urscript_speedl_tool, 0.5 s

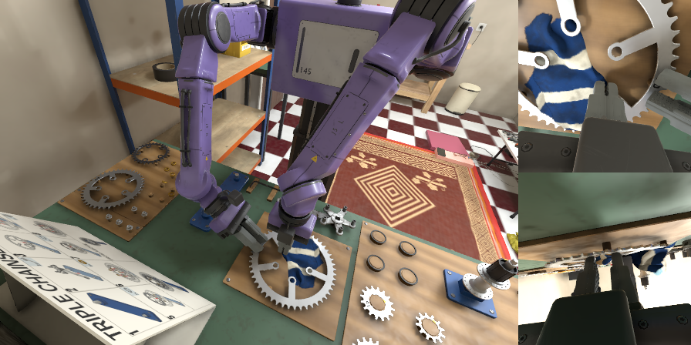R 40 515 332, 74 57 -35, 42 0 91, 18. L 104 518 326, 0 100 0, -91 0 42, 3. Base. Camera 546, 5 65 75, 100 -8 0

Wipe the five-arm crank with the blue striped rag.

speedl(in_tool([0.000, 0.000, 0.000, 0.00, 0.00, 0.00]), a=5) # right
rq_move(206) # right
speedl(in_tool([-0.069, -0.016, -0.167, 0.00, 0.00, 0.00]), a=5) # left
rq_move(241) # left
set_base([0.000, 0.000, 0.000])
